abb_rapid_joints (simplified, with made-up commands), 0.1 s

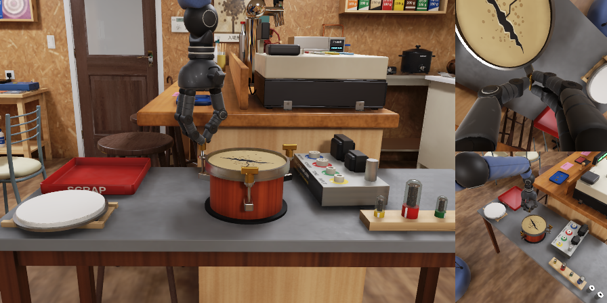R joints 10 115 -38 99 -60 20 4, 439 -881 158, 0 0 -100, 1 100 0, 1, tips 0 -13 177, 15 10 178, -15 10 178. Torso joints 660. Base. Camera -358 -455 369, 82 -51 -27, -53 -85 1
MoveAbsJ [10.2,115.0,-38.3,98.5,-59.6,20.0,3.8], v10, fine, tool0;
g_MoveTo 0.6;
Set_thumb [0.0,-12.8,176.6];
Set_index [15.2,10.3,178.1];
Set_middle [-15.2,10.2,177.6];
Set_torso [660.5];
Set_base [0.0,0.0,0.0];

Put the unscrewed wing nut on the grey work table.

MoveAbsJ [10.4,115.5,-38.0,98.7,-60.0,20.4,3.8], v20, fine, tool0;
g_MoveTo 0.0;
Set_thumb [0.0,-5.5,173.8];
Set_index [15.2,5.1,176.2];
Set_middle [-15.2,3.8,174.9];
